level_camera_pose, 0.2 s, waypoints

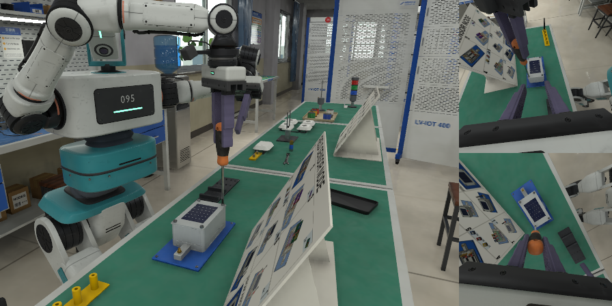R -14 196 752, 1 100 0, -47 1 88, 32. L -3 198 890, -24 71 -66, -94 0 34, 46. Base. Camera 427, 0 29 96, 100 -1 0
R496549438501600500453501588032 L499550472476571434406500534046 B500500500

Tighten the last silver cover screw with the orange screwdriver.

R496550438501600499475501597000
